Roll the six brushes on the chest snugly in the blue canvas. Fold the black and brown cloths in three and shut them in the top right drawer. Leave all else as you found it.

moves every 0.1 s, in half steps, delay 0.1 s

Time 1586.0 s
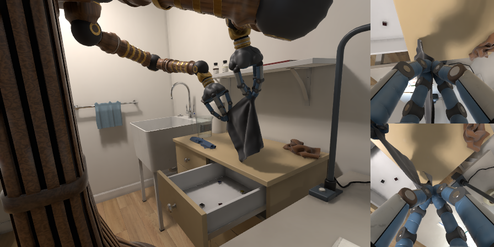C510 R568509440522597513552500415000t500492681i510501681m500511681r487498680e543470331 L548534478536589471531518593000t500509681i512500681m502490684r488502682e452449572

R494506492500506500500 L487470502517498505500
R496506493 L487470502517498507500
R496506493500500500500 L487472500517498507500
R494506492 L489474501517498505500
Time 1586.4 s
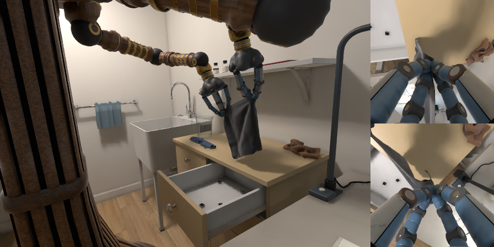C510 R567511439523597513550500413000t500492681i510501681m500511681r487498680e542471330 L545528478532593483529508595000t500509681i512500681m502490684r488502682e458440570

R496504493 L490474499515498505500
R496504493 L490474497515498505500e531458480
R496504493 L490474497513498504500
R496504493e499498496 L491474495513498506500
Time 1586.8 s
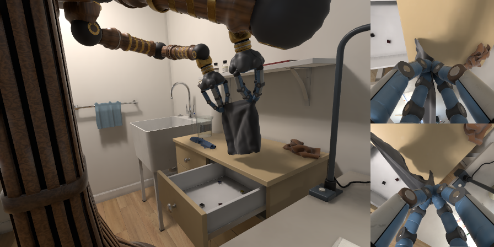C510 R567512437522597513550500413000t500492681i510501681m500511681r487498680e540473328 L544523478530595493528499596000t500509681i512500681m502490684r488502682e464432566

R495504494e499498496 L493476496513498506500
R497504495e499500498 L495478496512498503500
R497502497 L495480496510498503500
R495502496 L493482496510498503500
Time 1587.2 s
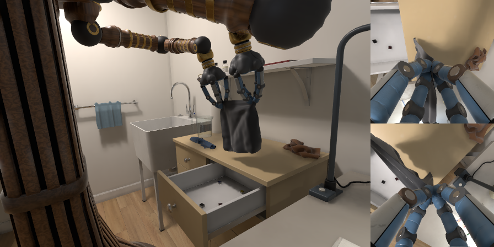C510 R567513436522597513550500413000t500492681i510501681m500511681r487498680e540472327 L543518477527596502526490596000t500509681i512500681m502490684r488502682e469426561

R495502496 L495484496510498503500
R497502497 L495486496508498502500
R497500497 L497488497506498502500
R497500497 L496490499
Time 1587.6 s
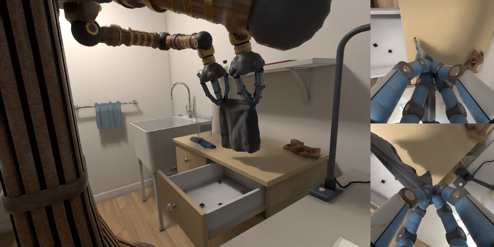C510 R566514435523597513550500413000t500492681i510501681m500511681r487498680e539473326 L542515477525596508525486596000t500509681i512500681m502490684r488502682e473423558

L496492499504500501500
hold
hold
hold
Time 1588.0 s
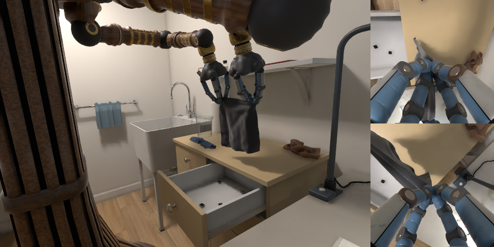C510 R566514435522597513550500413000t500492681i510501681m500511681r487498680e539473326 L542514476524596510525484596000t500509681i512500681m502490684r488502682e474422557

hold
hold
L496498501
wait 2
R494498498 L494498500
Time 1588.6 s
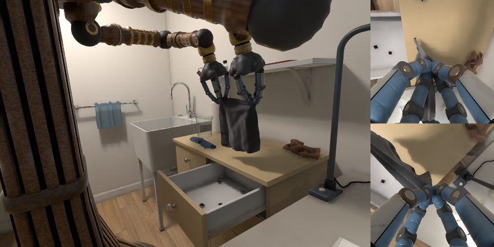C510 R566514435522597513550500413000t500492681i510501681m500511681r487498680e539473326 L542514476524596510525484596000t500509681i512500681m502490684r488502682e474422557

R490498497500498500500 L490498499
R487498494498496499500 L487498496
R485498494498494499500 L485498495
R483500493498494499500 L483498495499500502500
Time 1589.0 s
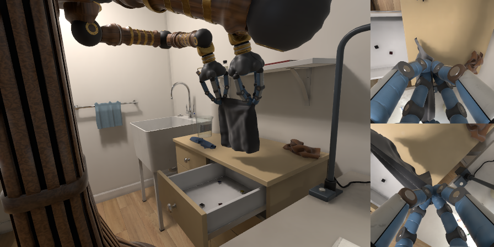C510 R564514434522597513552500415000t500492681i510501681m500511681r487497680e538473324 L540514475524596510525484596000t500509681i512500681m502490684r488502682e473422557

R481500492498492501500 L481500494
R480500490496492501500 L478502491
R479500487496490499500e499490489 L476502491501498502500
R475500486496490499500 L474502490
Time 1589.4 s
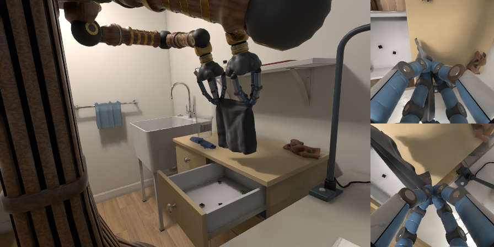C510 R561515432521597513557498418000t500492681i510501681m500511681r487497680e537473322 L537515474523597510525484596000t500509681i512500681m502490684r488502682e474423557

R473500486496488501500 L472502490501500502500e502496499
R471500485496486501500 L470504489
R471502485496486501500 L468504489499500502500
R469504485496486501500 L467506486499500504500
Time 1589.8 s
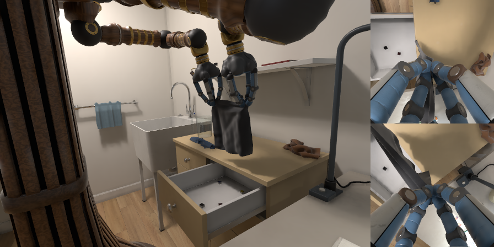C510 R555515428520597512565496424000t500492681i510501681m500512681r487497680e535472319 L530516471522597510525484596000t500509681i512500681m502490684r488502682e474423556

R469504485494486500500 L469508487
R472504483494486500500 L469510487501500504500
R472504483496486501500e496488486 L469510487
R473506484496484501500 L470510487499498504500
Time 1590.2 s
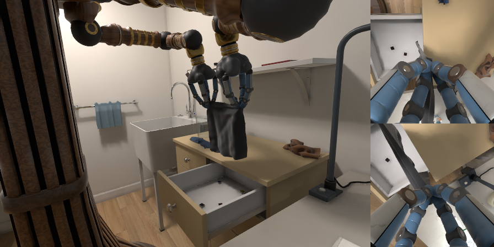C510 R549516425518598511573494432000t500492681i510501681m500512681r487497680e533471316 L524518467519598510525485596000t500509681i512500681m502490684r488502682e475425555

R473506486494484500500 L472510488e506508495
R473508486493484502500 L472512490499500504500e504504495
R475512484495484503500 L472516490499500504500
R475516484495484503500 L472520490498500506500
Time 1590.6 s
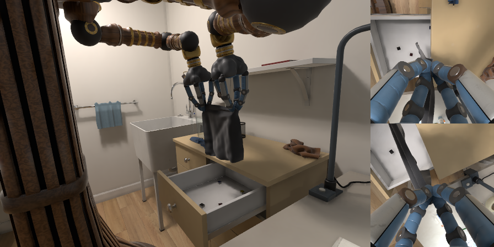C510 R544518422516598510580493440000t500492681i510501681m500512681r487497680e532469313 L520521465517598510525486596000t500509681i512500681m502490684r488502682e476426554

R475518484495484503500 L472522488
R475522484495484503500 L472524488497500503500
R477524485493484502500 L474526490496500505500
R477526487493484502500 L473528492498500506500
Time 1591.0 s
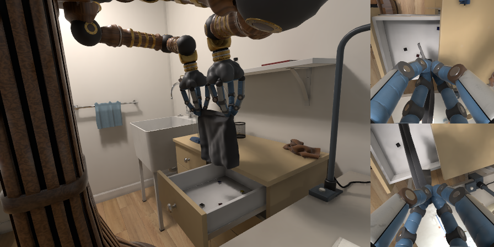C510 R538524419513599509587493452000t500492681i510502681m500512681r487497680e530470310 L514527461514599507525489596000t500509681i512500681m502490684r488502682e477431553

R477526487495484503500 L476530491499500504500
R479528486495482503500 L476530491497500503500
R479528486493482502500e500492494 L478530491497500503500
R481528488493484502500e503492497 L479530494498500506500
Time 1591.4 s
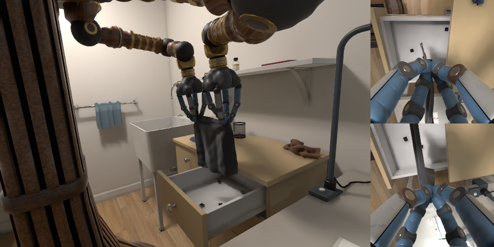C510 R533530416510599507593493464000t500492681i510502681m500512681r487497680e528469308 L509533458511599506525492596000t500509681i512500681m502490684r488501682e477437552

R482528491495484503500e501496498 L479530494498500506500
R484528491495486503500e499498498 L481530494
R486528490495490503500e498500499 L483530495499500504500
R486528490497496503500 L485530495497500503500
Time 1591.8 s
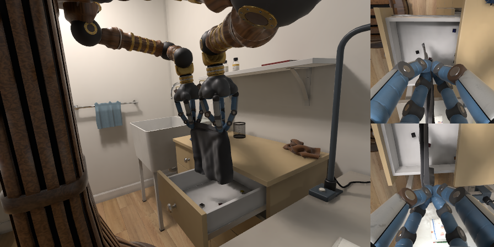C510 R530536415507600505596494473000t500492681i510502681m499512681r487497680e527469307 L506539457508600505526493596000t500509681i512500681m502490684r488502682e477442551

R486528492497498503500 L484530497497500503500
R488528492497500503500 L482530497499500504500
R488530492497500503500 L484532497499500504500e502514494
R490530491 L487530496497500503500e499516496
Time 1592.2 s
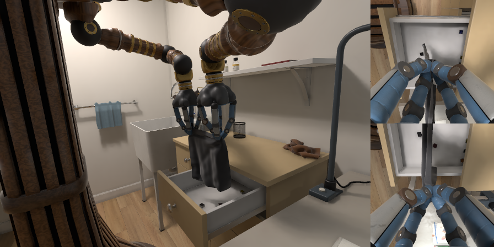C510 R528542413504600504596497474000t500492681i510502681m499512681r487497680e525472307 L503546455505600503526496597000t500509681i512500681m502490684r488502682e477446550

R490530491496500501500 L488530497
R490528493495500503500 L488528497499500504500
R491526495 L488526499
R495524496498500501500 L490524499499502502500
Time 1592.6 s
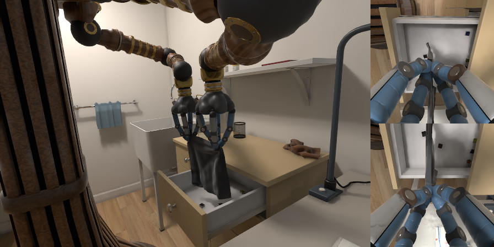C510 R525550412502600502597498474000t500492681i510502681m499512681r487497680e524475307 L501553454503600502526498597000t500509681i512500681m502490684r488502682e477450549

R495522496498500501500 L492522500498502501500
R495518496 L492520500498500501500
R495516496498500501500 L494518500
R497514497 L494514500499500502500
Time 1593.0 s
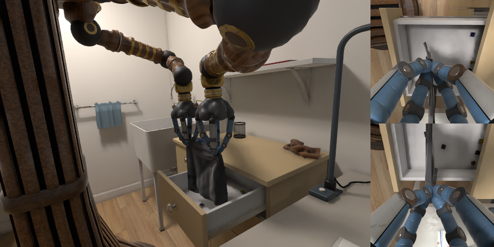C510 R525554411501600501597499474000t500492681i510502681m499512681r487497680e523476307 L500557454502600501526499597000t500509681i512500681m502490684r488502682e476454549

R497512497e504498501 L496512501
R499510498 L496510501499500502500
R499508498 L496508501
R499504498499500502500 L495504503
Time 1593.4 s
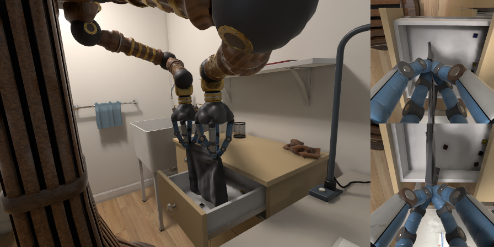C510 R524556411500600501597500474000t500492681i510502681m499512681r487497680e523477307 L500560453500600500526500597000t500509681i512500681m502490684r488502682e476455548

hold
R501498498498500499500
hold
hold
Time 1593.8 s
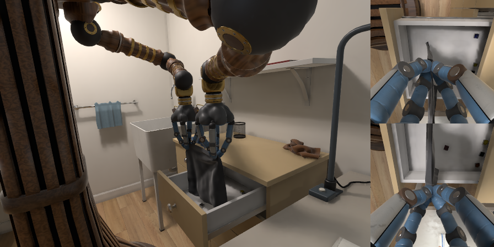C510 R524557411499600501597501474000t500492681i510502681m499512681r487497680e523477307 L500560453500600500526500597000t500509681i512500681m502490684r488502682e475455548

hold
hold
hold
hold
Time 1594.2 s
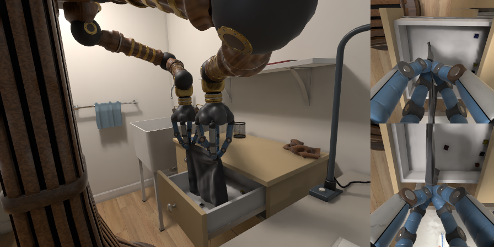C510 R524557411499600500597501474000t500492681i510502681m499512681r487497680e523477307 L500560453500600500526500597000t500509681i512500681m502490684r488502682e475455548

hold
hold
hold
hold
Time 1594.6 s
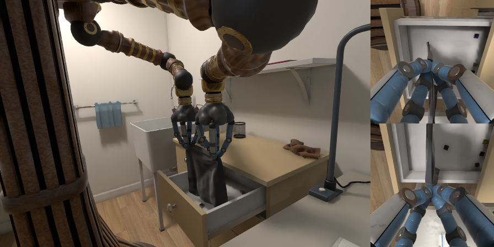C510 R524557411499600500597501474000t500492681i510502681m499512681r487497680e523477307 L500560453500600500526500597000t500509681i512500681m502490684r488502682e475455548

hold
hold
hold
hold
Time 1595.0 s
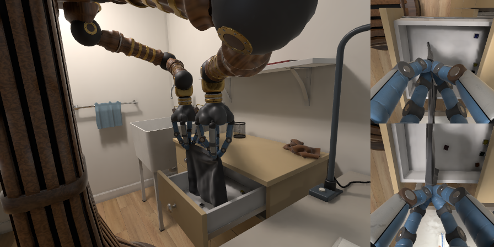C510 R524557411499600500597501474000t500492681i510502681m499512681r487497680e523477307 L500560453500600500526500597000t500509681i512500681m502490684r488502682e475455548

hold
hold
hold
R497502497 L496502501
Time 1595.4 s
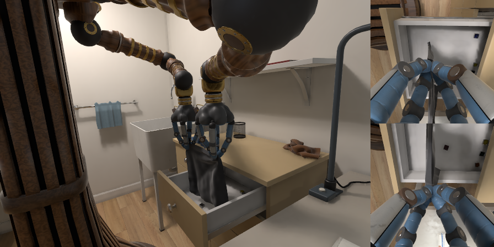C510 R524557411499600500597501474000t500492681i510502681m499512681r487497680e523477307 L500560453500600500526500597000t500509681i512500681m502490684r488502682e475455548

R495506496 L494506500
R493508496 L492510498
R491510495 L490510497
R489512495 L487512496
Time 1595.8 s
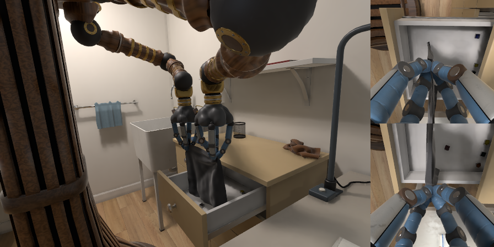C510 R523559411499600500597501474000t500492681i510502681m499512681r487497680e522477307 L499562452500600500526500597000t500509681i512500681m502490684r488502682e476457548

R486514492 L483514493
R482512489 L480512490
R479510487 L478512489e502510492
R477512487 L476512491e502508492
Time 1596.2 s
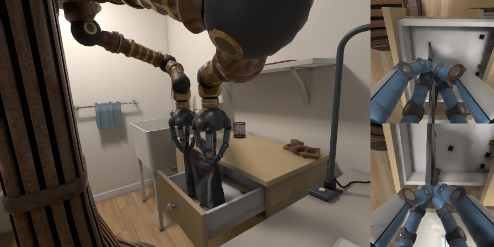C510 R520561409499600500597501474000t500492681i510502681m499512681r487497680e519478305 L496565451500600500526500597000t500509681i512500681m502490684r488502682e476460546

R476512489 L476512491e502510492
R478512489 L476512489
R481514488 L478516489
R481518488 L478518491
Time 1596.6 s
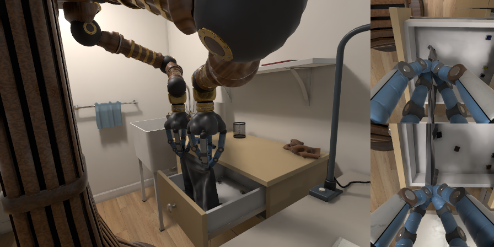C510 R515565406500600500597501474000t500492681i510502681m499512681r487497680e516479303 L491568448500600500526500597000t500509681i512500681m502490684r488502682e476462544

R480518490 L478518491
R481518488 L479518492499500502500
R483518489497500503500 L481518492497500503500
R482520491496500505500 L481518492496500505500
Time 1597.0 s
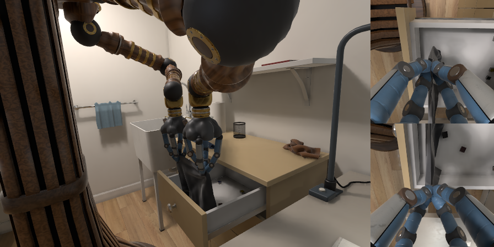C510 R511569404498600500597501474000t500492681i510502681m499512681r487497680e514480302 L487572446499600499526501597000t500509681i512500681m502490684r488502682e475466543

R484520491496500505500 L481520492496500505500
R484518491496500505500 L481520492496500505500
R482518491496500505500 L481520492496500505500
R484518491496500505500 L483518493498500506500
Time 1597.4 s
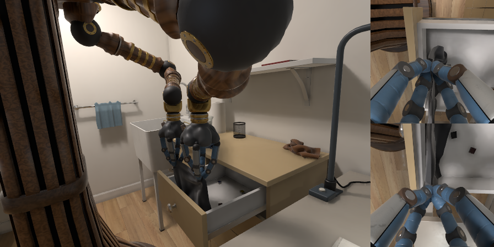C510 R508573402494600498596505474000t500492681i510502681m499512681r487497680e513482302 L484577444495600497526504597000t500509681i512500681m502490684r488502682e474470542

R488518492497500503500 L485516495499500504500
R490514493497500503500 L488514497497500503500
R490512493497500503500 L490512497497500503500
R493508496 L490508497
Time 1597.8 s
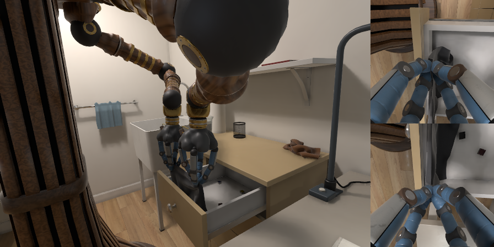C510 R505576401492600496596507474000t500492681i510502681m499512681r487497680e512483302 L481580442492600496526506596000t500509681i512500681m502490684r488502682e473473542

R495506496498500501500 L492506498499500502500
hold
hold
hold
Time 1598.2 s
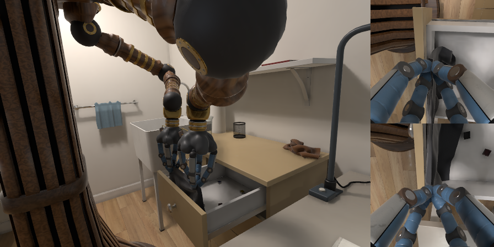C510 R505578400490599495596508474000t500492681i510502681m499512681r487497680e512483302 L481581442491599495526507596000t500509681i512500681m502490684r488502682e473473541

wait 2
R500502500e507496504 L495500503
R498504501 L495502503
R497506503498500499500 L496504505498500501500
R497510503498500501500 L496504505
R497512503 L494504505499500502500
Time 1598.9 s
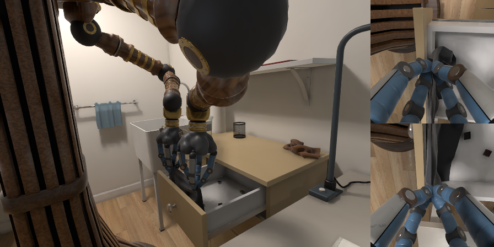C510 R504579401490599495596508474000t500492681i510502681m499512681r487497680e513484304 L480582442491599494525508596000t500509681i512500681m502490684r488502682e472474542

R497512503 L494506505
R497512503 L494506505499500502500
R497510503498500501500 L496506505
R497510503 L496506505499500502500
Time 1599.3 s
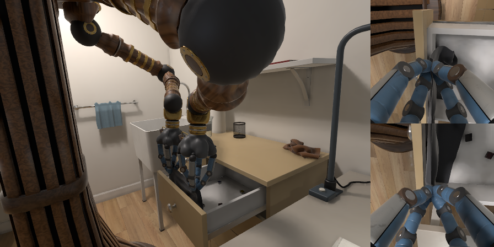C510 R504582401489599494596509474000t500492681i510502681m499512681r487497680e513486305 L480583443489599494525508596000t500509681i512500681m502490684r488502682e471474542

R496510505499500502500 L496506505
R495510503 L494504505498500501500
R496506501
R498502501498500499500
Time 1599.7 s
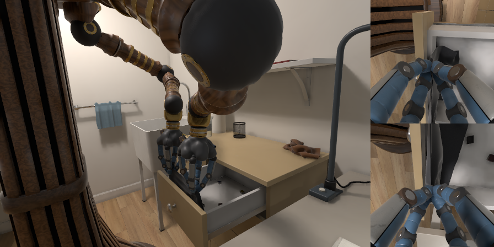C510 R503584402488599494596510474000t500492681i510502681m499512681r487497680e513487306 L479584444488599493525510596000t500509681i512500681m502490684r488502682e471475543

hold
hold
hold
R500496500 L499494502
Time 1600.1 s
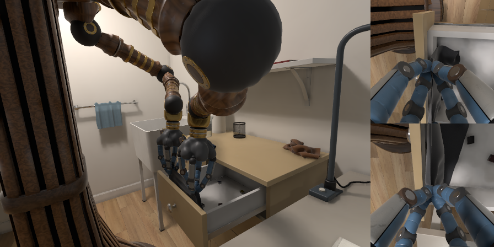C510 R503584402488599493596510473000t500492681i510502681m499512681r487497680e513487307 L479584444488599493525510596000t500509681i512500681m502490684r488502682e471475543

R502490501501500498500 L503488503501500498500e509486498
R506486500501500496500 L506482502503500497500
R510484501501500496500 L508478502503500497500
R512480503504500495500 L512474503501500496500
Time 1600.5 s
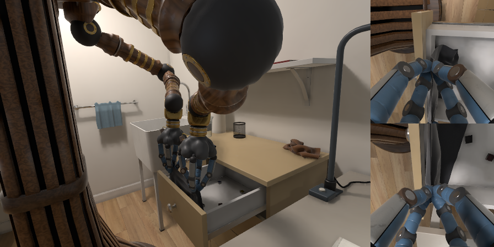C510 R505582402489599494596509473000t500492681i510502681m499512681r487497680e514486306 L481581444490599494525508596000t500509681i512500681m502490684r488502682e472472543

R515476505504500495500 L515472506502500494500
R517474505502500494500 L515468506504500495500
R517472505502500494500 L517466507504500495500
R519472508502500492500 L518468509504500495500
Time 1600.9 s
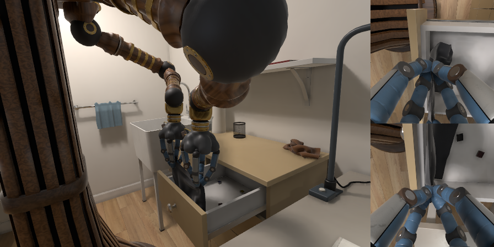C510 R508577404492600496596506474000t500492681i510502681m499512681r487497680e514484305 L485575445493600496525506597000t500509681i512500681m502490684r488502682e474467544

R520472510502500494500 L517470511504502495500
R519472512501500496500 L517470513
R519472512501500496500 L517470513501500496500
R519470512501500496500 L519470514
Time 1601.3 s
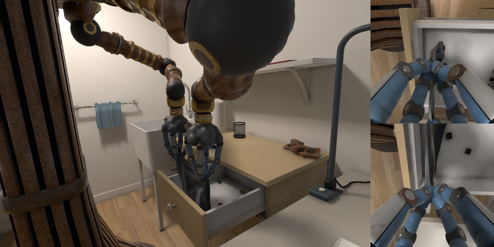C510 R514570406496600498596503473000t500492681i510502681m499512681r487497680e516482305 L490568448497600498526503596000t500509681i512500681m502490684r488502682e475463546

R519470512501500496500e519488508 L519472514503500497500
R521474513501500496500 L521474514
R521480513501498496500 L521478514
R523486513 L522486517501500498500e502480507
